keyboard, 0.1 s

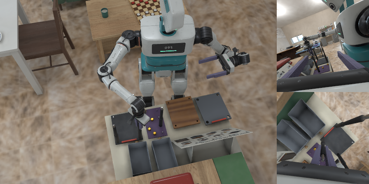R -42 1629 747, 0 100 0, -73 0 68, 17. L 364 1486 1060, -97 7 -23, -22 19 96, 128. Base. Camera 1819, -3 85 52, 100 3 0

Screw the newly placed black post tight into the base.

R> e11 x17
